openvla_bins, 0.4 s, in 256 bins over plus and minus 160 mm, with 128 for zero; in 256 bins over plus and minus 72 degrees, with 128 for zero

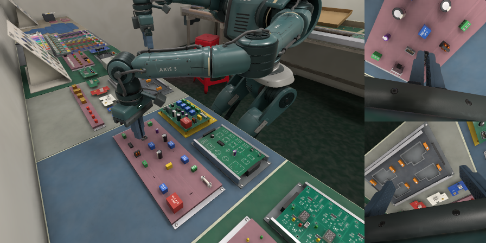R -135 -297 766, 4 77 63, 29 60 -75, 110. L -130 36 579, 4 78 62, -49 56 -67, 6. Base. Camera 454, -4 -77 -63

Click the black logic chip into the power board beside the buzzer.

128 128 128 128 128 128 255 180 126 123 125 71 82 0 128 128 128
